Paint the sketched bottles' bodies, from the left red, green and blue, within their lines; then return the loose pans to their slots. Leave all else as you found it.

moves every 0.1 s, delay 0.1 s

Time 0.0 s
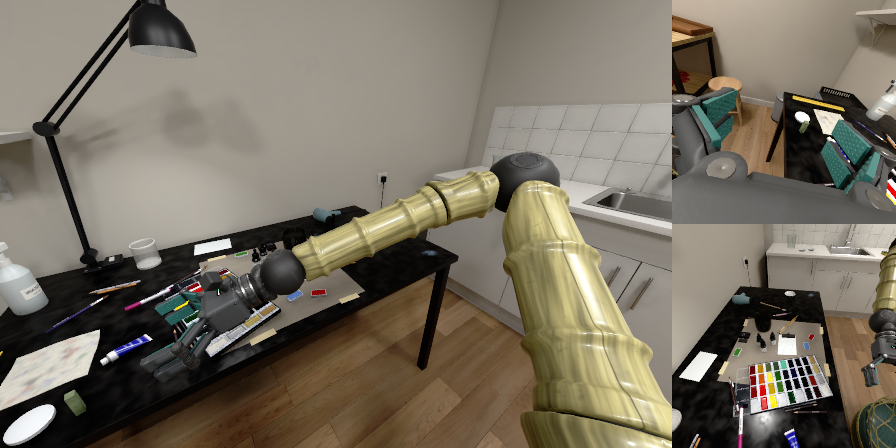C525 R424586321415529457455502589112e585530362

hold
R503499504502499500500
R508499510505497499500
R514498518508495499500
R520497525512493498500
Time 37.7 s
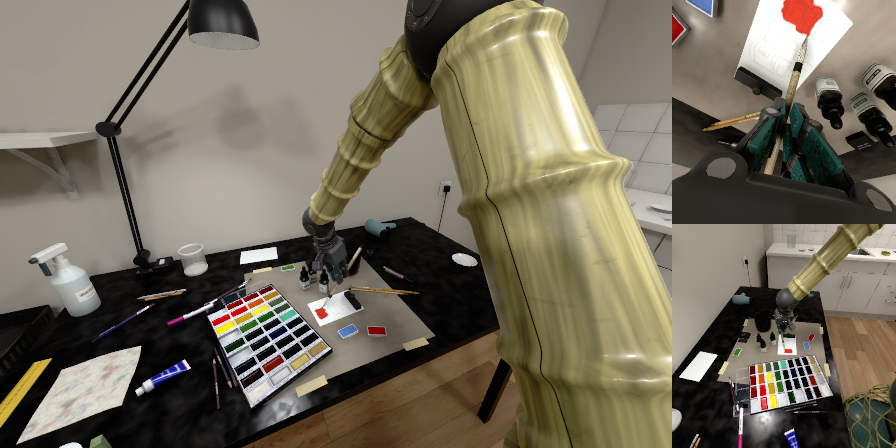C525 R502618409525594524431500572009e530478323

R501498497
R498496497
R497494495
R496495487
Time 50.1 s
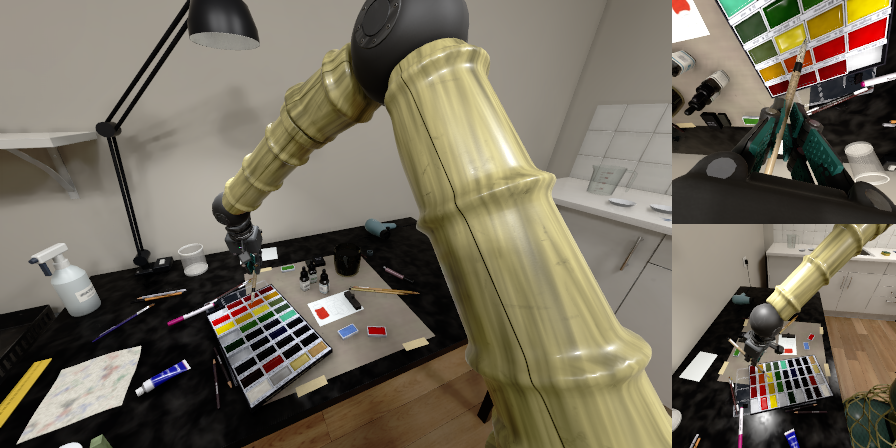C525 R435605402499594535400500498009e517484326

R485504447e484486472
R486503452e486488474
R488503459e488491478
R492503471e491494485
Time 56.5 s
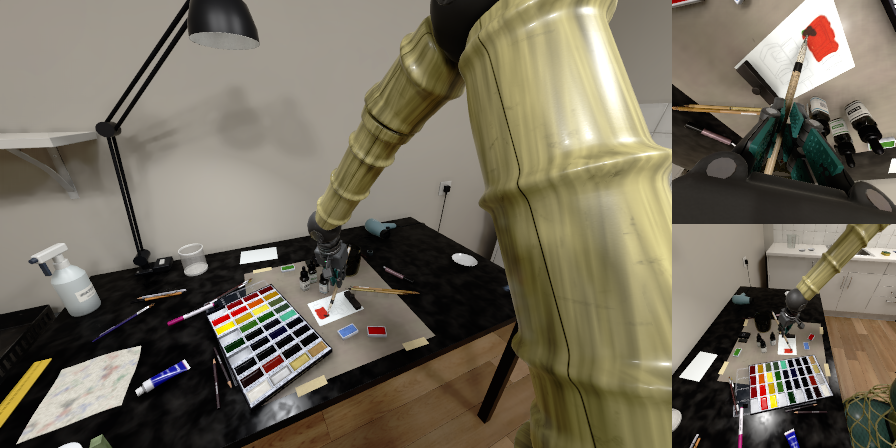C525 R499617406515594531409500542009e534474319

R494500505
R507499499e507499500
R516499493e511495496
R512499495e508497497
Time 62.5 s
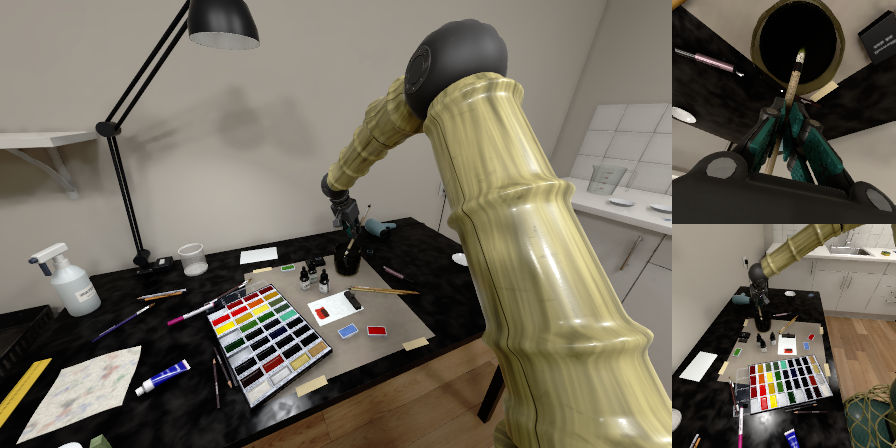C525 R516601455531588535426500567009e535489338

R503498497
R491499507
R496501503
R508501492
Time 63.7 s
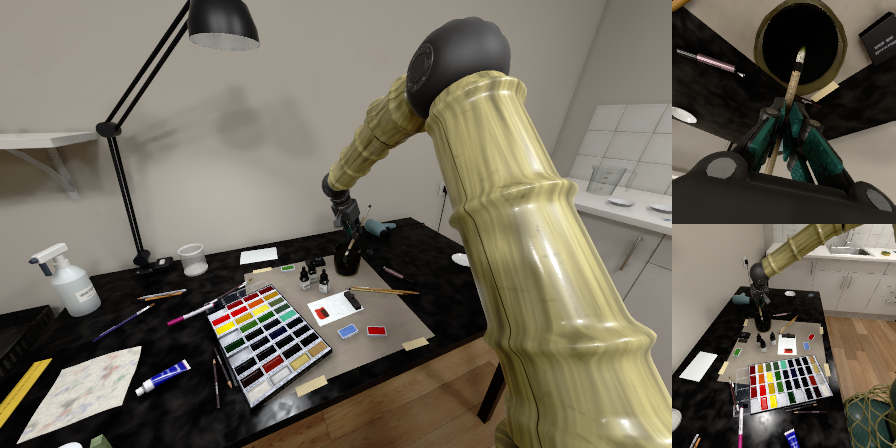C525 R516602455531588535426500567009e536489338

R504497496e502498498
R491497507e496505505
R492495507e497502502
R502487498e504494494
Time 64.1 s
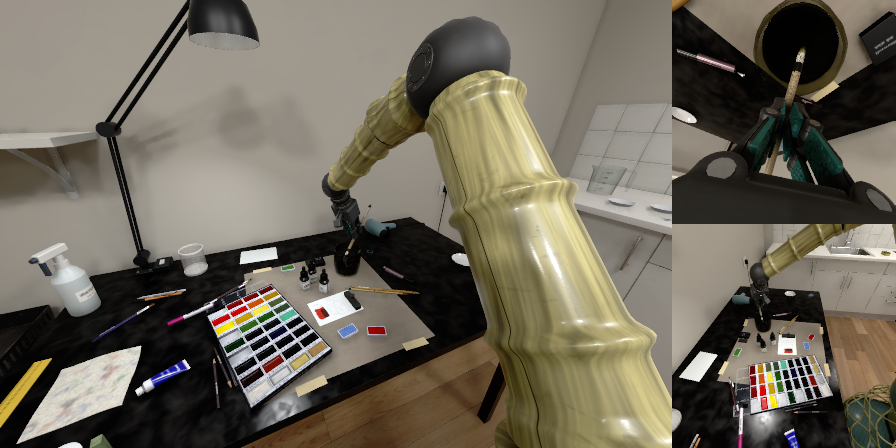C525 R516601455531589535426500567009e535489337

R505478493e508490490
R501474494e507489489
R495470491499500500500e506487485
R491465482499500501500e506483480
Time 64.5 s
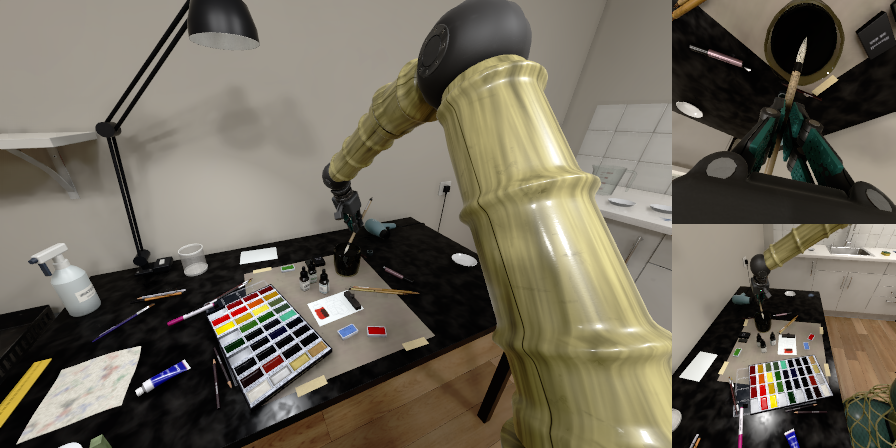C525 R517594453531588535426499567009e537486334

R486470469498500502500e504480475
R481484459497500502500e501480474
R478501454497501502500e498483476
R477513452496501502500
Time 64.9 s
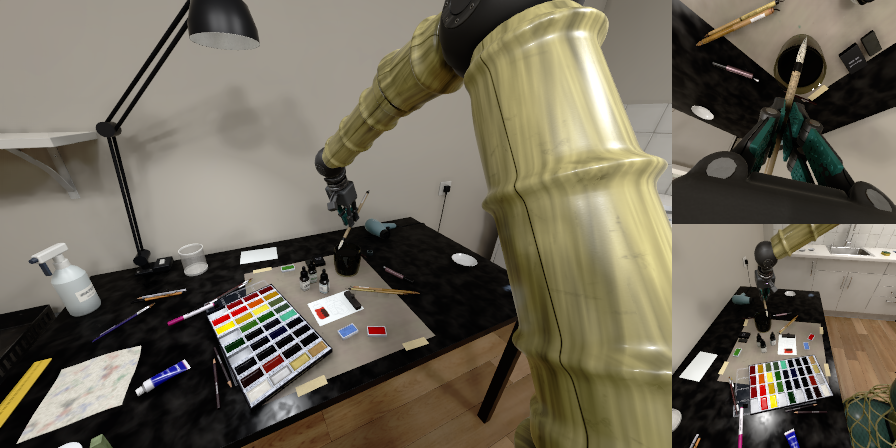C525 R510582439529590533425499567009e539477324

R477522453496500503500
R478529455496500503500
R480535458497500503500e489496493
R482538462497500502500e488500497
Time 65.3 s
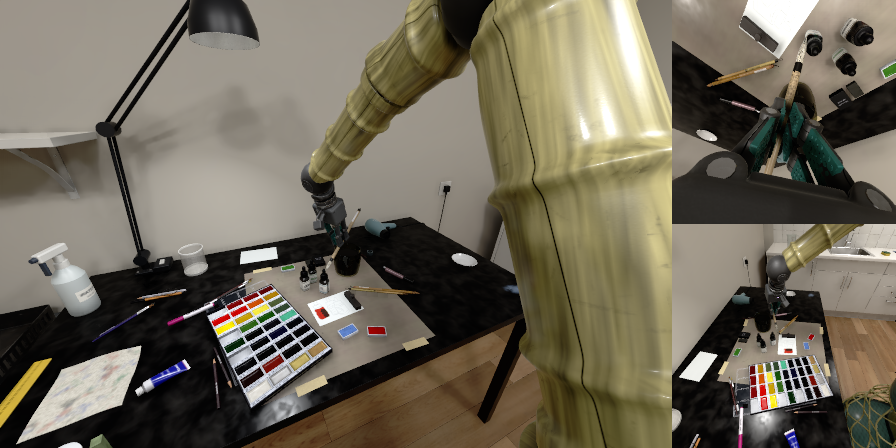C525 R501592419525592529426500567009e535472316

R486539469497500502500e487503502
R489537476e486506505
R493528486499500501500e489505506
R496520493499500501500e492505506
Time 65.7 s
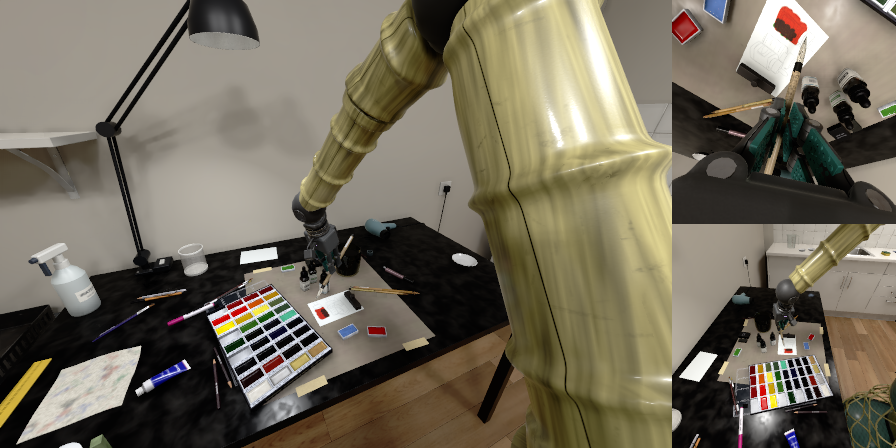C525 R495608407524594526426500567009e529473316

R498512497
R500507499
hold
hold
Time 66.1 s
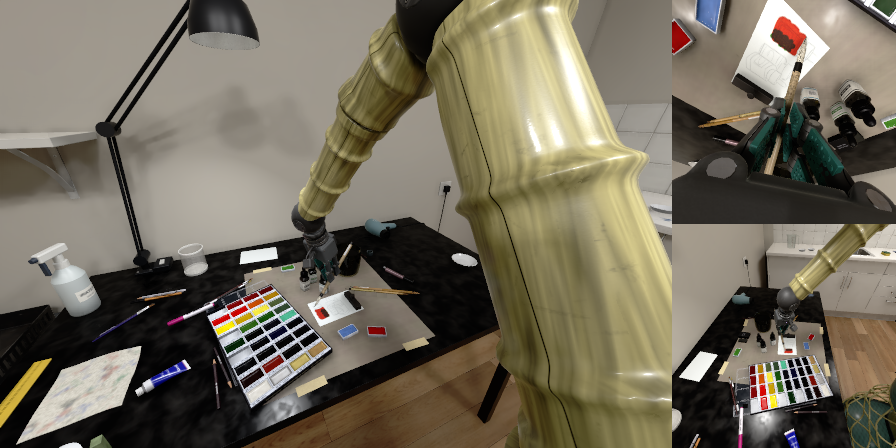C525 R495613406523594525426500567009e526475318

hold
R506502495
R513505490
R517507488
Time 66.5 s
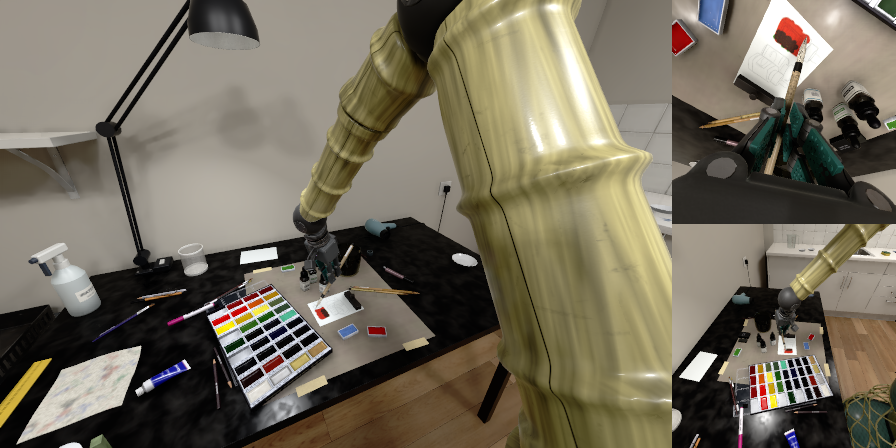C525 R496614405523594525426500567009e526475317

R516508489
R509507494
R504505499
R504503499
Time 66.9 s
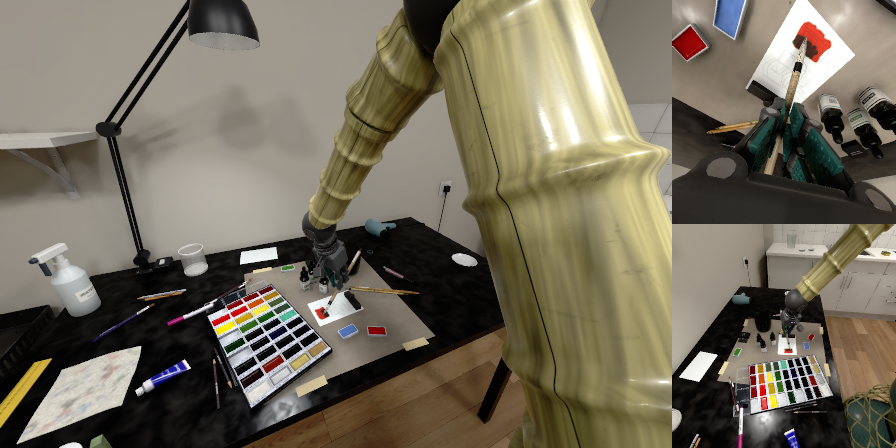C525 R501617401523594525426500567009e527473315

R506502497
R506500497e505499499
R502500501e504500501
R495500506e500503505
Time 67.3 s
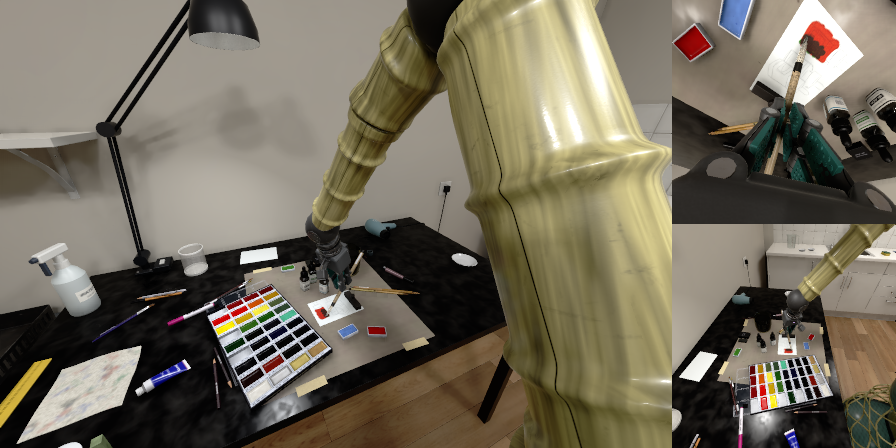C525 R504617401523594525426500567009e528473316

R490500510e496505507
R490500510e496505507
R495499507
R506499497
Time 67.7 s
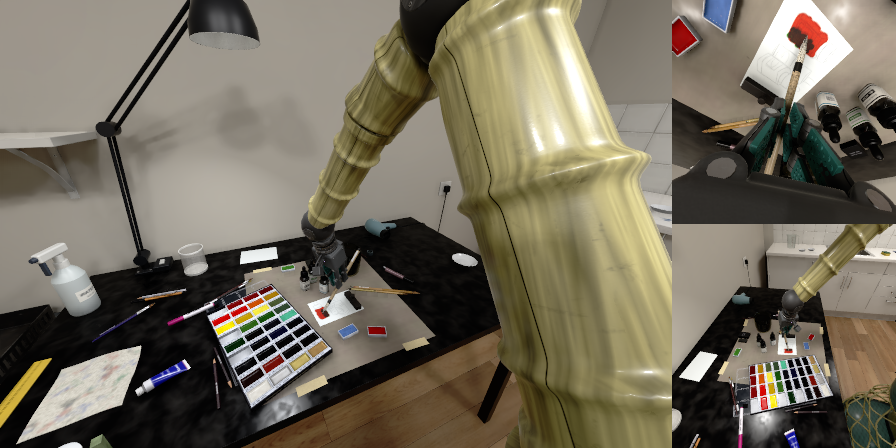C525 R500617404523594525426500567009e527475318

R515500488
R513499490
R504499499
R490501511
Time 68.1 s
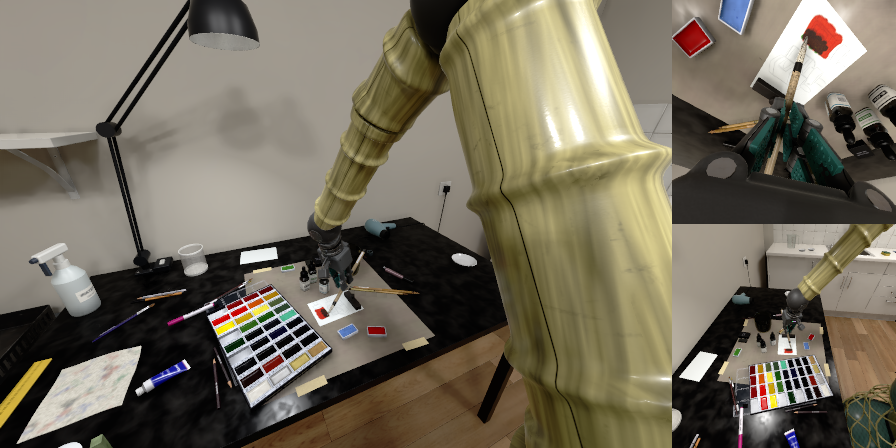C524 R505617402522594526426499567009e529473316

R480501518e493510513
R484500515e495508511
R496499507e499503504
R511499492e505494494
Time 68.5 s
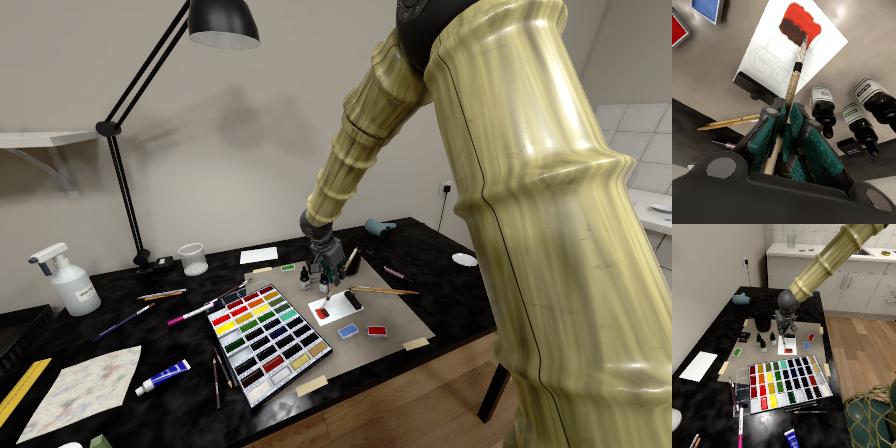C525 R499618407523594525426500567009e527476320

R521499482e510490487
R515499488e507493491
R502499501e502500501
R488501512e496506509
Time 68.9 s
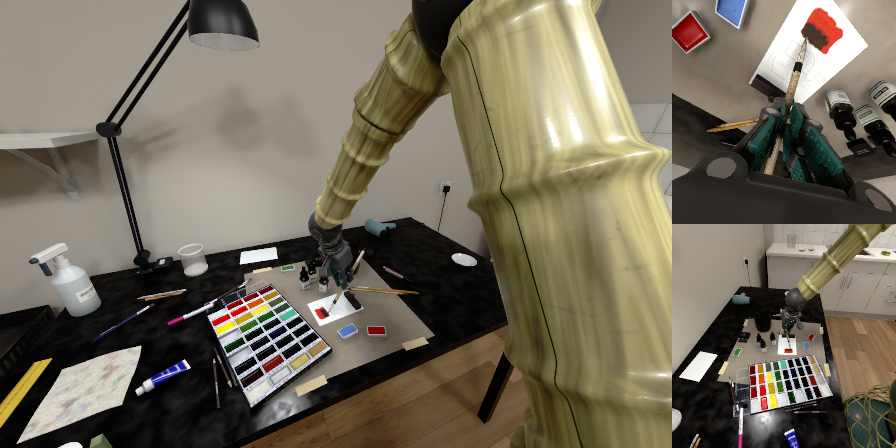C524 R505617404522594526426499567009e529474317

R482501516e492509511
R488499512e494506508
R498499505e500501502
R507499496501499500500e504497497
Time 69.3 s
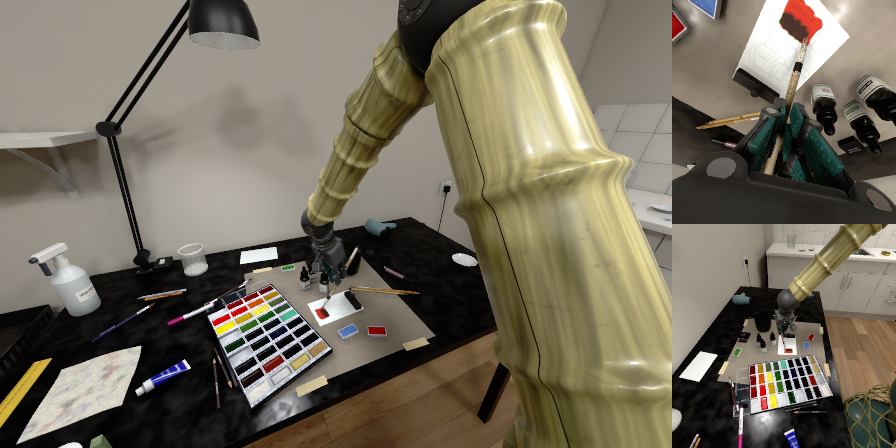C525 R500618408523594525426500567009e528477321

R511500492e505495494
R506499496e503498497
R499500503e500502502
R495500507e498504505
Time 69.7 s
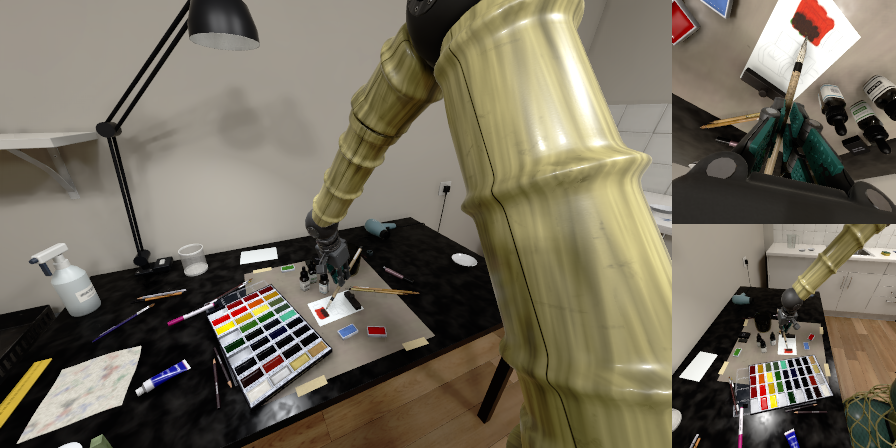C525 R503617407523594526425500567009e529475320

R494499506e497503504
R495496501
R496493496
R494489495
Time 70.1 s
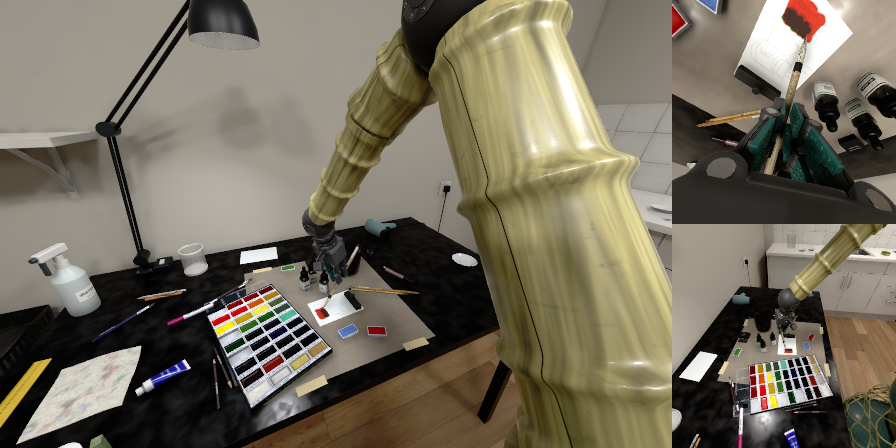C525 R501617409523594526425500567009e528476321

R490488496
R488493496
R488497496
R490499497
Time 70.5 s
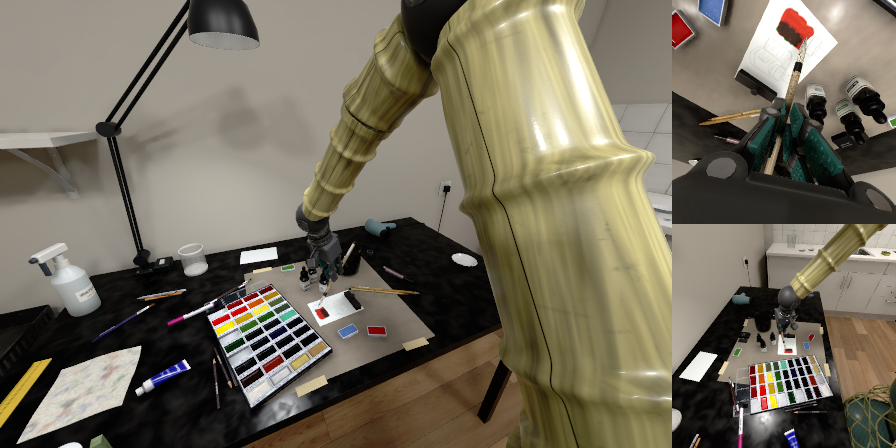C525 R497613407523594526425500567009e527475318

R494500499
R497500500
hold
hold
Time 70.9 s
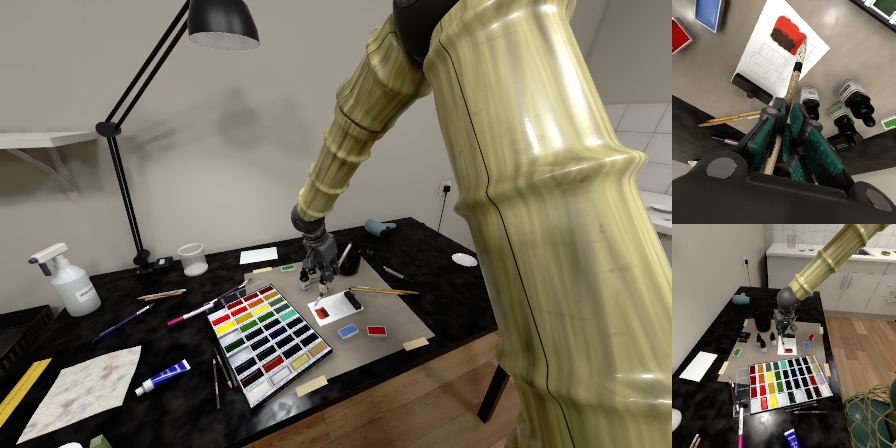C525 R494613406523594526425500567009e525475317

hold
R497493494500499500500
R492487487499496500500
R483484475499492501500e509488484
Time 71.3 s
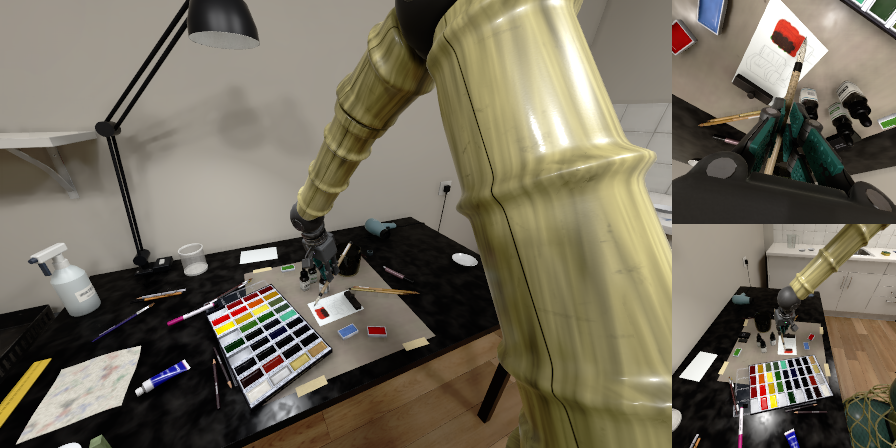C525 R493611404523594526425500566009e526474316

R476488465499489501500e507487480
R471491458499487500500e503487477
R468494455499485500500
R468497454499485501500
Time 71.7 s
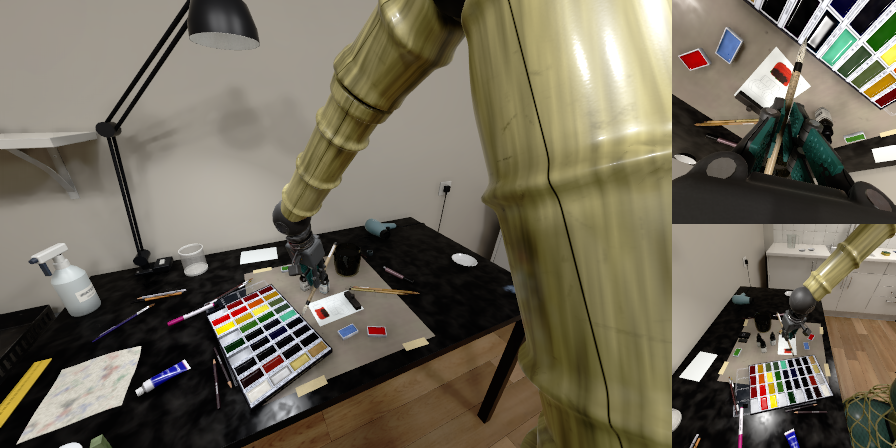C525 R483606389517594529414500552009e528469308

R468499454498485501500
R468500454499485500500e498493482
R468500454499485500500
R468501454500485501500
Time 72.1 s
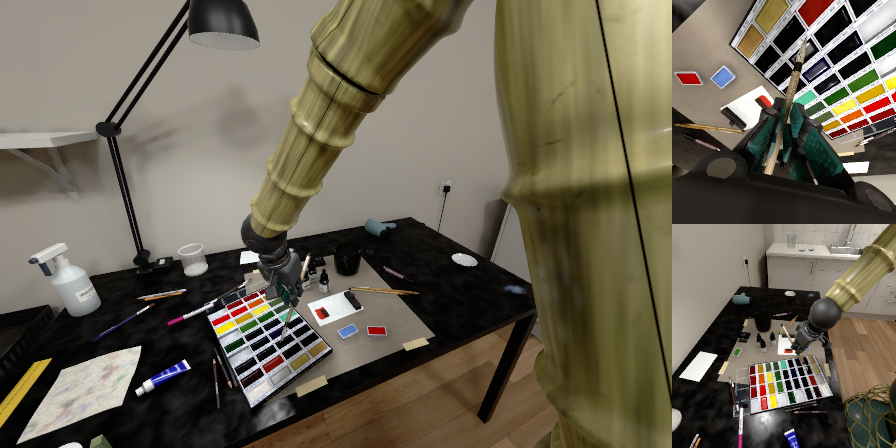C525 R469605370510594531405500531009e525465297

R468502455500485501500
R471503459500486500500e492496485
R476502465500488500500e494498488
R483502475500492500500e496498492
